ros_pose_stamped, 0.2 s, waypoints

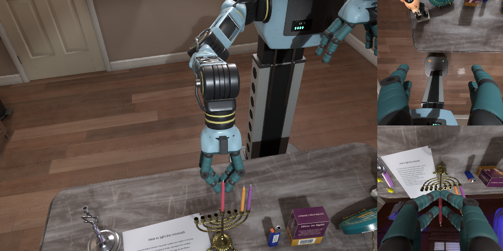R 660 -441 1080, 34 -6 -94, 8 100 -3, 0, tips 19 -6 130, 19 7 131, -19 10 132, -19 -9 132. L 432 -67 1223, 0 0 -100, 0 -100 0, 112, tips 19 66 131, 19 -66 131, -19 -66 131, -19 66 131. Camera 1060 -533 1609, -75 6 -66, 14 99 -7
right_pose: {position: {x: 0.6598, y: -0.4411, z: 1.0801}, orientation: {x: 0.039, y: 0.984, z: -0.022, w: 0.173}}
right_gripper: {position: 0.0000}
right_thumb: {thumb_x: 0.0186, thumb_y: -0.0061, thumb_z: 0.1304}
right_index: {index_x: 0.0186, index_y: 0.0069, index_z: 0.1305}
right_middle: {middle_x: -0.0186, middle_y: 0.0097, middle_z: 0.1316}
right_ring: {ring_x: -0.0186, ring_y: -0.0089, ring_z: 0.1315}
left_pose: {position: {x: 0.4321, y: -0.0669, z: 1.2226}, orientation: {x: -1.000, y: 0.000, z: 0.001, w: 0.001}}
left_gripper: {position: 0.1117}
left_thumb: {thumb_x: 0.0186, thumb_y: 0.0661, thumb_z: 0.1310}
left_index: {index_x: 0.0186, index_y: -0.0661, index_z: 0.1310}
left_middle: {middle_x: -0.0186, middle_y: -0.0661, middle_z: 0.1310}
left_ring: {ring_x: -0.0186, ring_y: 0.0661, ring_z: 0.1310}

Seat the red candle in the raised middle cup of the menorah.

right_pose: {position: {x: 0.6629, y: -0.4422, z: 1.0780}, orientation: {x: 0.040, y: 0.987, z: -0.018, w: 0.156}}
right_gripper: {position: 0.0003}
right_thumb: {thumb_x: 0.0186, thumb_y: -0.0033, thumb_z: 0.1295}
right_index: {index_x: 0.0186, index_y: 0.0037, index_z: 0.1284}
right_middle: {middle_x: -0.0186, middle_y: 0.0035, middle_z: 0.1294}
right_ring: {ring_x: -0.0186, ring_y: -0.0028, ring_z: 0.1293}
left_pose: {position: {x: 0.4322, y: -0.0669, z: 1.2225}, orientation: {x: -1.000, y: 0.000, z: 0.001, w: 0.001}}
